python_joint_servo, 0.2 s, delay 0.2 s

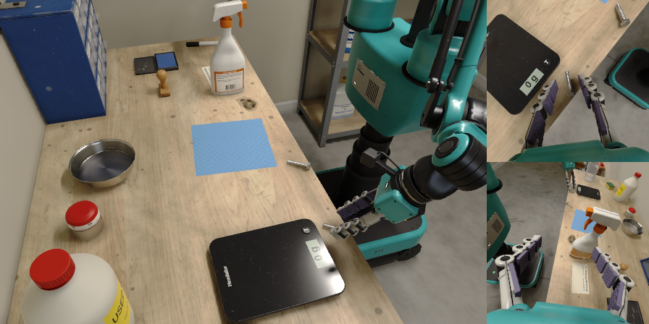R joints 23 21 130 53 108 76, 474 -154 248, 1 82 -57, 100 -1 0, 100. L joints 52 46 143 32 92 87, 469 527 40, 39 -35 -85, -65 -76 1, 44. Torso joints 228. Camera 776 891 615, -19 -70 -69, -96 27 0
right.servo_j([0.403, 0.361, 2.267, 0.924, 1.882, 1.335])
right.gripper.move(0.100)
left.servo_j([0.914, 0.803, 2.497, 0.551, 1.603, 1.525])
left.gripper.move(0.044)
torso.move(0.228)

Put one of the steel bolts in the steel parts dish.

left.servo_j([0.904, 0.832, 2.525, 0.549, 1.599, 1.533])
